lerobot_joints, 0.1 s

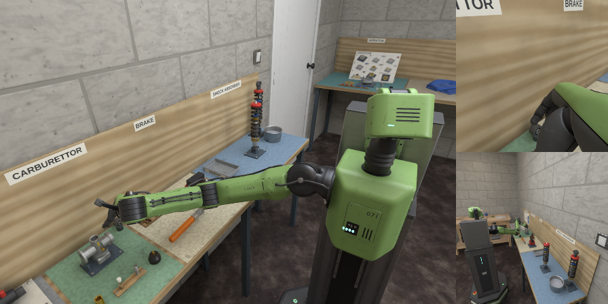R joints 27 64 83 -111 127, 408 -711 165, 33 -58 -75, -83 -56 7, 30, tips 15 16 124, 15 78 125, 6 43 74, -10 40 66. Torso joints 526. Base. Camera 736 5 768, -72 -49 -48, -55 84 -3
{"j1.pos": 27.3, "j2.pos": 64.1, "j3.pos": 83.4, "j4.pos": -111.0, "j5.pos": 126.7, "grip.pos": 31, "thumb_x.pos": 14.8, "thumb_y.pos": 15.9, "thumb_z.pos": 124.4, "index_x.pos": 15.0, "index_y.pos": 77.5, "index_z.pos": 125.3, "middle_x.pos": 6.3, "middle_y.pos": 43.5, "middle_z.pos": 74.3, "ring_x.pos": -10.0, "ring_y.pos": 40.1, "ring_z.pos": 66.2, "t1.pos": 526.2, "forward.pos": 0.0, "left.pos": 0.0, "turn_left.pos": 0.0}

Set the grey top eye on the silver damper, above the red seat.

{"j1.pos": 25.4, "j2.pos": 64.3, "j3.pos": 74.2, "j4.pos": -111.3, "j5.pos": 136.1, "grip.pos": 31, "thumb_x.pos": 14.7, "thumb_y.pos": 16.1, "thumb_z.pos": 124.5, "index_x.pos": 14.9, "index_y.pos": 78.0, "index_z.pos": 125.4, "middle_x.pos": 6.3, "middle_y.pos": 43.5, "middle_z.pos": 74.9, "ring_x.pos": -10.0, "ring_y.pos": 40.6, "ring_z.pos": 66.0, "t1.pos": 526.1, "forward.pos": 0.0, "left.pos": 0.0, "turn_left.pos": 0.0}
